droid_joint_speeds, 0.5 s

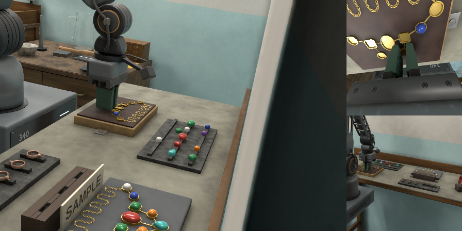R joints -8 1 140 0 39 8, 336 39 880, -1 0 -100, 0 -100 0, 10. Torso joints 432. Camera 664 -718 1166, -20 92 -34, 96 26 14

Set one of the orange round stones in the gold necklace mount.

[0.00, -0.01, 0.00, 0.00, 0.00, 0.00, 0.73, 0.000]
